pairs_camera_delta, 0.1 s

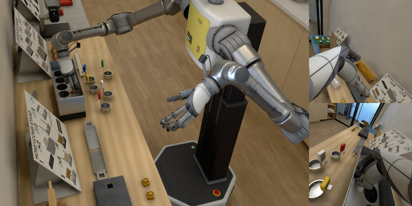R -416 -98 1841, 10 76 64, 24 61 -76, 29, tips 15 27 134, 26 72 136, 7 72 135, -11 45 63. L 42 23 1168, -85 31 43, 12 -68 73, 104, tips 9 10 133, 25 -112 135, 6 -113 135, -11 -113 131. Base. Camera 1267, 6 -76 -65

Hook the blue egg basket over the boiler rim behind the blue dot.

R: position x=+0 y=-12 z=-9 rotation rx=+0.0 ry=+0.4 rz=+0.3 grip=+4 thumb thumb_x=+0 thumb_y=-1 thumb_z=+1 index index_x=-1 index_y=+2 index_z=+0 middle middle_x=+0 middle_y=+2 middle_z=+0 ring ring_x=+0 ring_y=-1 ring_z=+6 | L: position x=+0 y=+0 z=+0 rotation rx=-0.1 ry=+0.0 rz=+0.0
